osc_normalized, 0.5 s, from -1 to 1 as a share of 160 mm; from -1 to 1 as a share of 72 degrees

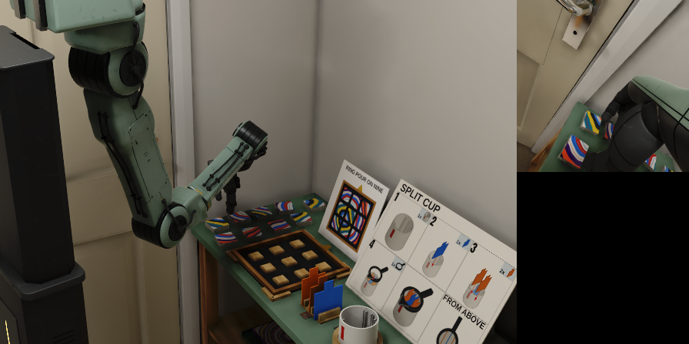R 514 262 929, 0 0 -100, 21 98 0, 38, tips 20 17 148, 19 95 150, 8 53 89, -13 48 80. Camera -564 -1308 1962, 54 71 -44, 80 -60 1

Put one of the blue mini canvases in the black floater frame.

[0.001, 0.001, -0.279, 0.000, 0.000, 0.000, 0.33, 0.000, 0.000, 0.000, 0.000, 0.000, 0.000, 0.000, 0.000, 0.000, 0.000, 0.000, 0.000]
